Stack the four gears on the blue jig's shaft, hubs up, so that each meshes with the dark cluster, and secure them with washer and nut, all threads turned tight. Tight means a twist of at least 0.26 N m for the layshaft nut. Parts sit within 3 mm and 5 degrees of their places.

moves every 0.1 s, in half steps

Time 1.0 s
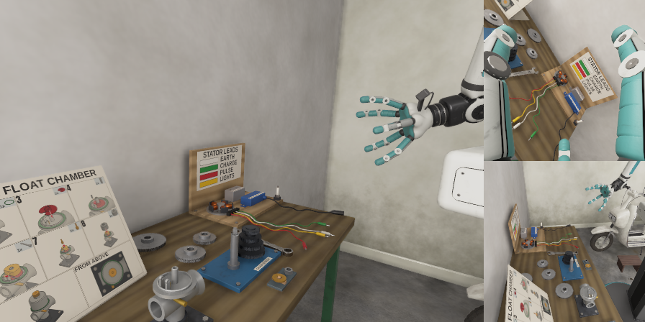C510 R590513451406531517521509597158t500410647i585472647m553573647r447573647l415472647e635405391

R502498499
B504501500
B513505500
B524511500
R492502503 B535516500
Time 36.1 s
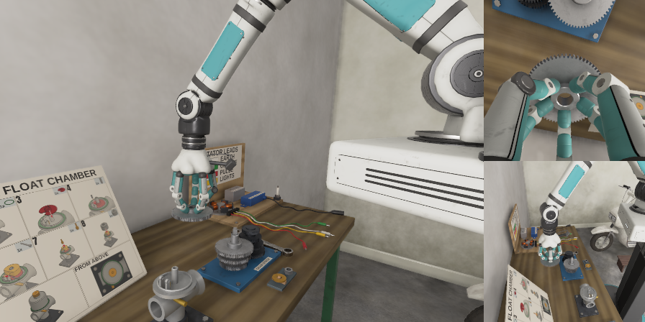C510 R474563427499600500406500466029t500478647i522493646m514519646r487518646l479494646e535423399

R599480451
R596488453
R587494457
R566502468
R544506480
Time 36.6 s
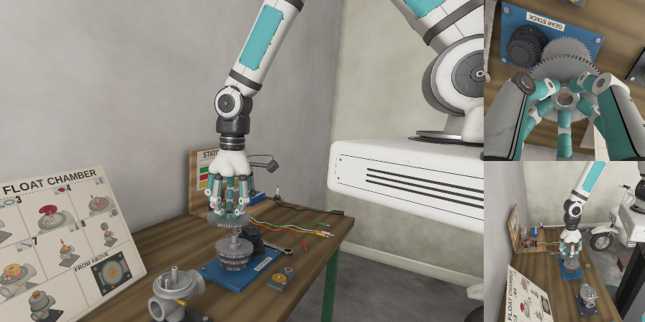C510 R496562415500600500406500466029t500478647i522493646m514519646r487518646l479494646e546413393

R522504490
hold
hold
R503492501i470509480l528507481
R503494501t500521488i472509482m483476482r518478482l527506483
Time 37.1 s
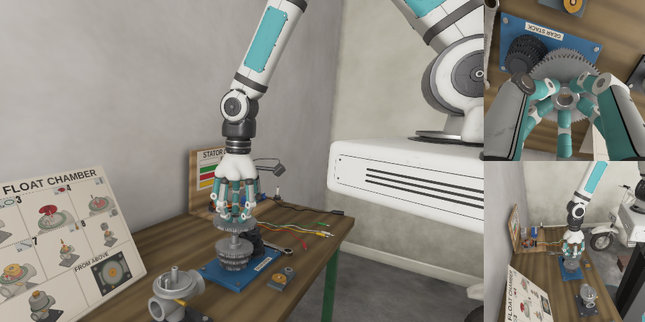C510 R499563414500600500406500466029t500478647i522493646m514519646r487518646l479493646e546412393

R503506501t500519489i475508484m485478484r516480484l524505485
R503520501500502500500t500517491i477507486m486480486r515482486l522505487
R503530501t500516491i478507487m487481487r514483487l521505488
R504534499t500515492i479506488m488482488r513484488l520504489
R504530499m488482489r513484489l519504490
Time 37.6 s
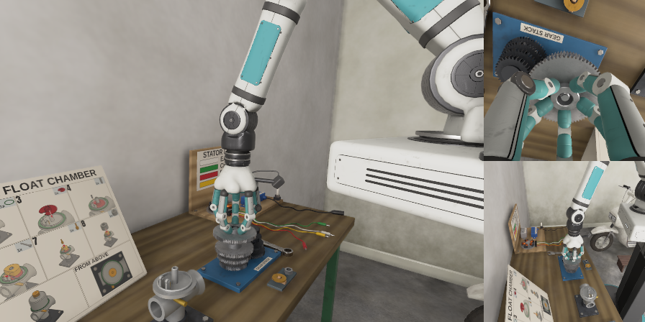C510 R499572414500600500406500467030t500477647i523493647m514519647r487518646l479493646e541417395

R503522501t500515493i480506489m488483489r512485490l518504490
R503512501t500514493m489483489
R503512501t500511495i485505493m491487493r509489493l514503493
Rt500504498i495502498m497496498r503496498l505501498
Rt500499500i500499500m500501500r499500500l499500500
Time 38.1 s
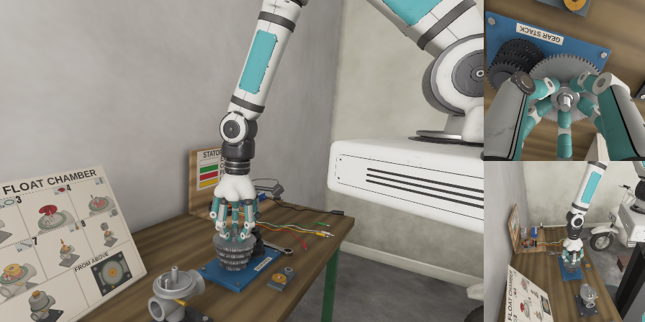C510 R499575414500600500406500467031t500476647i523492647m515520647r486519647l478493647e538420397

hold
Rt500499500i501500500m500501500r500501500
Rr500501500l499500500
Rt500497500i503499500m501502500r498502500l497499500
Rt500493499i506498499m504506499r496505499l493498499
Rt500492499i507498499m505507499r496505500l494498500
R503498498m504505500
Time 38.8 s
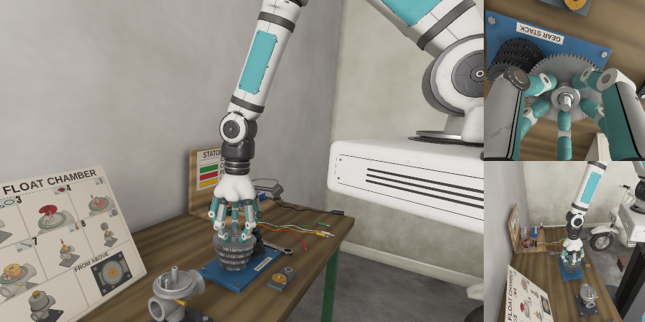C510 R499575415500600500406500467044t500469646i529491646m518525646r483523646l472491646e538420397

Rt500500501i501500500m500500501r500501500l499500500
R504484499t500503500i498501500m498498500
R506468498t500503500
R519450492
R537442483
